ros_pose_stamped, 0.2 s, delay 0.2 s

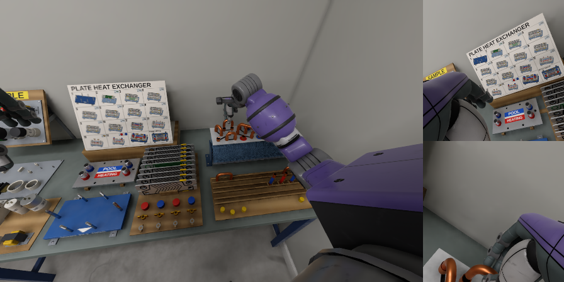R 544 -348 227, 5 -2 -100, 94 -34 5, 8, tips 15 35 124, 23 59 125, 6 58 125, -11 43 55. L 408 168 444, 0 0 -100, -100 0 0, 96, tips 15 12 123, 21 -106 124, 4 -106 125, -13 -107 122. Base. Head -27 44. Camera 102 -37 610, 64 -33 -70, -46 -89 0
right_pose: {position: {x: 0.5441, y: -0.3479, z: 0.2266}, orientation: {x: 0.818, y: 0.574, z: 0.015, w: 0.020}}
right_gripper: {position: 0.0081}
right_thumb: {thumb_x: 0.0149, thumb_y: 0.0352, thumb_z: 0.1241}
right_index: {index_x: 0.0234, index_y: 0.0585, index_z: 0.1250}
right_middle: {middle_x: 0.0063, middle_y: 0.0580, middle_z: 0.1252}
right_ring: {ring_x: -0.0108, ring_y: 0.0428, ring_z: 0.0554}
left_pose: {position: {x: 0.4083, y: 0.1676, z: 0.4442}, orientation: {x: 0.707, y: -0.707, z: 0.001, w: 0.000}}
left_gripper: {position: 0.0960}
left_thumb: {thumb_x: 0.0151, thumb_y: 0.0120, thumb_z: 0.1231}
left_index: {index_x: 0.0211, index_y: -0.1057, index_z: 0.1242}
left_middle: {middle_x: 0.0040, middle_y: -0.1062, middle_z: 0.1253}
left_ring: {ring_x: -0.0125, ring_y: -0.1069, ring_z: 0.1216}
base: {forward: 0.0000, left: 0.0000, turn_left: 0.000}
head: {pan: -0.473, tilt: 0.769}

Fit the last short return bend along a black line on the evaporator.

right_pose: {position: {x: 0.5431, y: -0.3482, z: 0.2195}, orientation: {x: 0.808, y: 0.588, z: 0.018, w: 0.024}}
right_gripper: {position: 0.0000}
right_thumb: {thumb_x: 0.0159, thumb_y: 0.0458, thumb_z: 0.1208}
right_index: {index_x: 0.0228, index_y: 0.0542, index_z: 0.1235}
right_middle: {middle_x: 0.0057, middle_y: 0.0533, middle_z: 0.1232}
right_ring: {ring_x: -0.0108, ring_y: 0.0428, ring_z: 0.0553}
left_pose: {position: {x: 0.4082, y: 0.1675, z: 0.4441}, orientation: {x: 0.707, y: -0.707, z: 0.001, w: 0.000}}
base: {forward: 0.0001, left: 0.0000, turn_left: 0.000}
